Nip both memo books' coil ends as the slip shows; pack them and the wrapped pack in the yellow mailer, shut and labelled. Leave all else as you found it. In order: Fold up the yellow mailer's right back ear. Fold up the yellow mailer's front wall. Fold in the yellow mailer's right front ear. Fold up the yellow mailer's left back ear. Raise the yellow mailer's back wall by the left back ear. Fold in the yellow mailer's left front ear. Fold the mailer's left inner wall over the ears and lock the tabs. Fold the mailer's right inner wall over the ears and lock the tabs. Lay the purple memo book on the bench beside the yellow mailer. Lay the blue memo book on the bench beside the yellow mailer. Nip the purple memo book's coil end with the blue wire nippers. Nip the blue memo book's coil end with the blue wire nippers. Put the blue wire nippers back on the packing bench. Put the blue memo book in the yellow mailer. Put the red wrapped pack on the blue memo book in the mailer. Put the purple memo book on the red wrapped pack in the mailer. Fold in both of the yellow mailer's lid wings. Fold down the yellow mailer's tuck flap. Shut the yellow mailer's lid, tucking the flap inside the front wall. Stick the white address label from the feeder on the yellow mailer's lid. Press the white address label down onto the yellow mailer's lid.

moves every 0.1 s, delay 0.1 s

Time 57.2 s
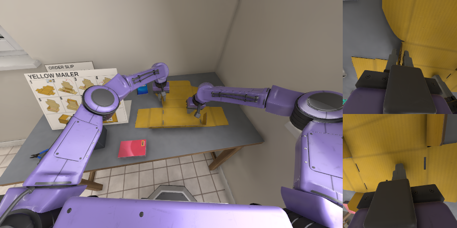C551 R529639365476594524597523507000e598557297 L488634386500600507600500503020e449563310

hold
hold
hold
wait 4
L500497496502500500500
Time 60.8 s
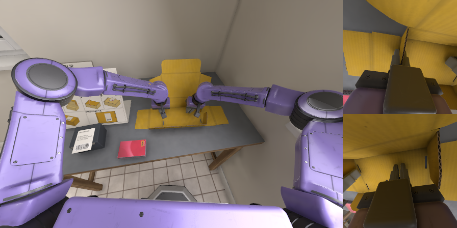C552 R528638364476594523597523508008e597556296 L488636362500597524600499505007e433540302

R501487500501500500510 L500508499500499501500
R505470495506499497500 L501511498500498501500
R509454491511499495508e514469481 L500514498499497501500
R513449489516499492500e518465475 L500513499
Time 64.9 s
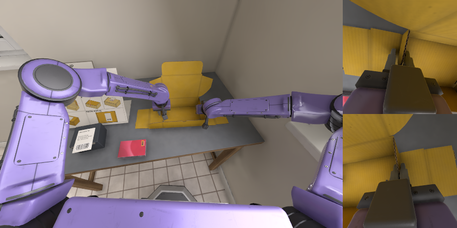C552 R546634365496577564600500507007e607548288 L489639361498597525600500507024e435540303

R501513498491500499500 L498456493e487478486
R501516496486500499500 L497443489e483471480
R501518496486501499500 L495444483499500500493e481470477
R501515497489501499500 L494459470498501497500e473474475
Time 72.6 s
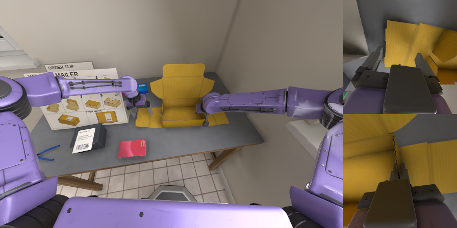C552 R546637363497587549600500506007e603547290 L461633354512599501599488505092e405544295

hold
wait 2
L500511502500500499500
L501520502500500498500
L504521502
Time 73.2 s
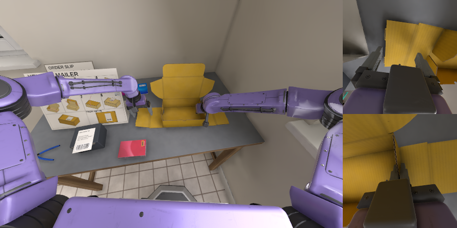C552 R546638363497587549600500506007e603547290 L461633354512599501599488505092e405544295

L508511502
L510495502
L509482501
L511473501500500498500e500492496
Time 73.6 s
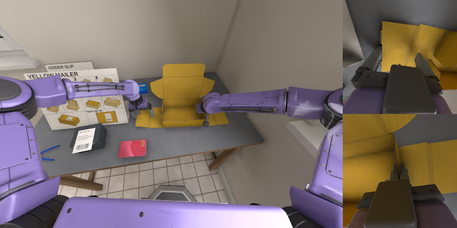C552 R546637363497587549600500506007e603547290 L463638354513599501599487505093e407546296

L515468502500500497500
L520464502500500496500
L524461503500500495500
L530459503503500492500
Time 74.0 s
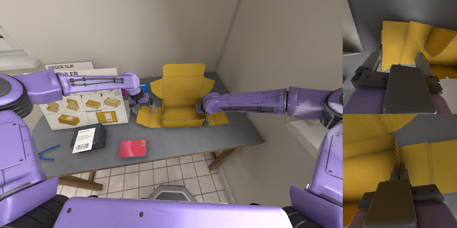C552 R546637363497587549600500506007e604547290 L467627354515599501599485506092e407543295

L534458503506499490500e498489492
L537459505510498487500
L539463508513496485500
L541468511515495484500
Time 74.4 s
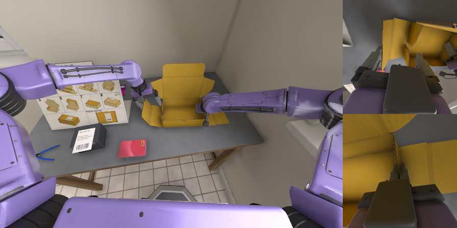C552 R546637363497587549600500506007e603547290 L477613355525597507597474505092e408538293

L543474513516494484500
L545480514516493485500e506492498
L543488515516493485500
L533498514515492486500
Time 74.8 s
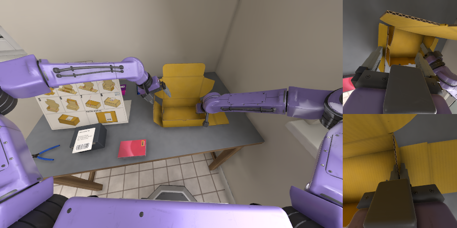C552 R546637363497587549600500506007e603547290 L491603358540588526590457505092e408535291

L521508512514492488468
L513517508510494492500
L509523506506497496460
L507525504503499500476
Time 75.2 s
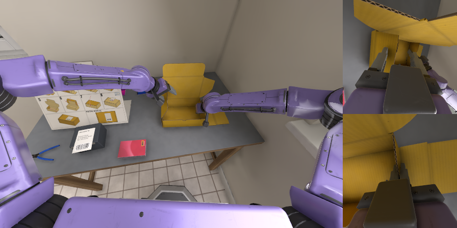C552 R546637363497587549600500506007e603547290 L501603362549576544583444505060e413531290

L504524503501499504490e518497506
L498520502500499507500e515497505
L493515502499500509485e510498503
L489512501499500510500e508496501
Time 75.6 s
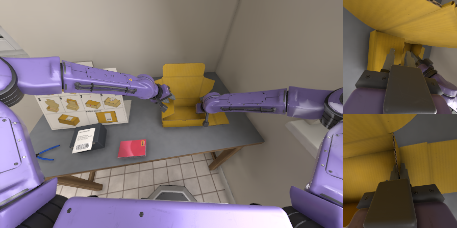C552 R546637363497587549600500506007e603547290 L502610363546575546584446504030e419529292

L489510501499500511486e509496500
L492508501499500515500e517493500
L495505501499500520500e525491501
L497502502499500523500
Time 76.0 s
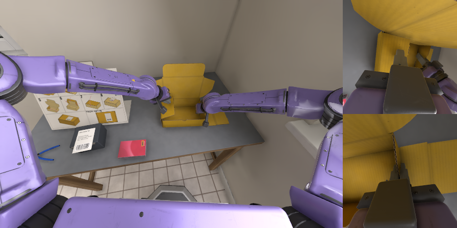C552 R546637363497587549600500506007e603547290 L499614363537581546590457505000e422528292

L497501502499500524500
L492500502498499524500
L486500501499499522523
L479501501499500518500
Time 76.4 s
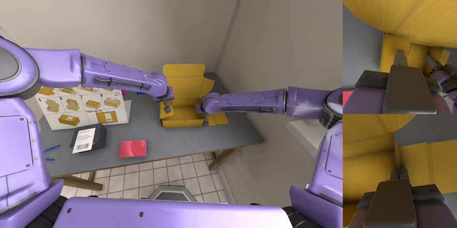C552 R546638363497587549600500506007e603547290 L498614363514588545598482505000e433525293

L475502501500500512540
L477506501499500507540e495500498
L483510501499500503540e494502500
L495517502499500501531e501506505
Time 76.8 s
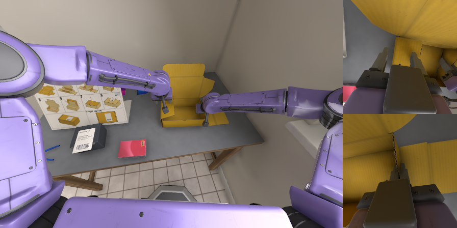C552 R546638363497587549600500506007e603547290 L490614362499590544600499505063e436523291

L505523502e511507508
L509529502e516510511
L508532502e516512511
L503533501500500501500e513512510
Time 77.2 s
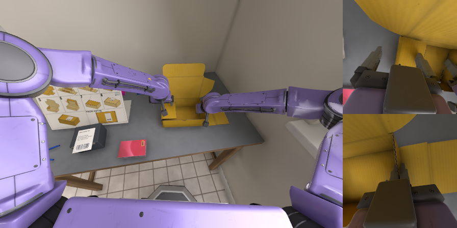C552 R546637363497587549600500506007e603547290 L490620362498590544600499505094e438525293

L500533501500500501486e512512510
L500531501e511512509
L500527501500500500462
L500518501
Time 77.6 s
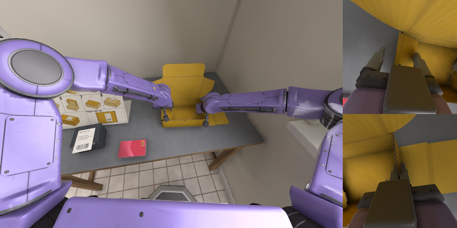C552 R546637363497587549600500506007e603547290 L491631362497590544600500505080e442529297

L498509501500500500482
L497503501
L495502501500500501490
L494501501
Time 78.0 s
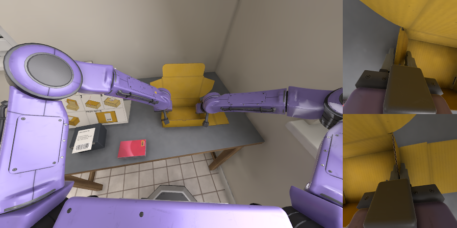C552 R546637363497587549600500506007e603547290 L491635362498590544600499505033e443531298

L494502501499500502490
L495502501499500502490
L497503501499500502490
hold
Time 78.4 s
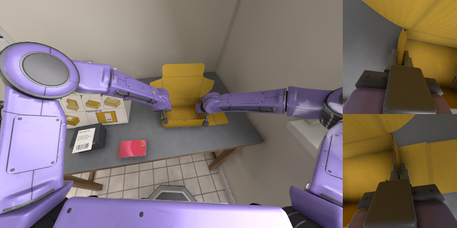C552 R546637363497587549600500506007e603547290 L490634362499590544600498505019e442530297

hold
L499507501
L499511501
L499515501500500501506
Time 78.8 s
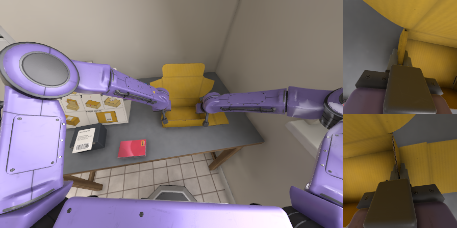C552 R546637363497587549600500506007e603547290 L490634362499590544600499505016e442530297

L499518501
L499521501
L499520502
L500517502
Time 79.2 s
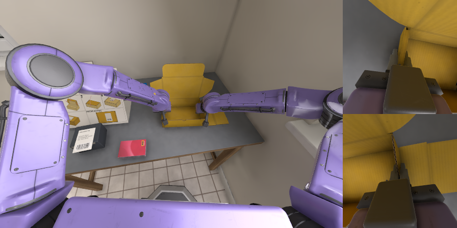C551 R546637364497587549600500506007e603547290 L490636363498590545600499506015e444531298

L500514502500500501490
L500514502500500501500
hold
hold
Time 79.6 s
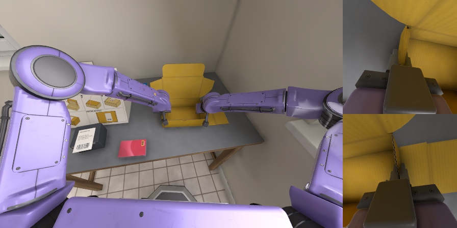C551 R546637364497587549600500506007e603547291 L490637363498590543600500506014e444532299

hold
hold
hold
hold
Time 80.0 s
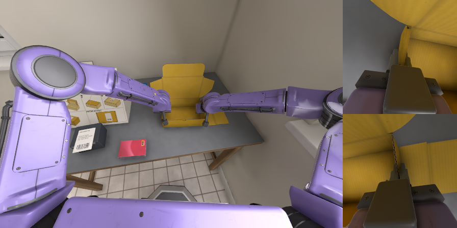C551 R546637364497587549600500506007e603547291 L489637363497590543600500506013e444532299

hold
hold
hold
L500514503501500500508
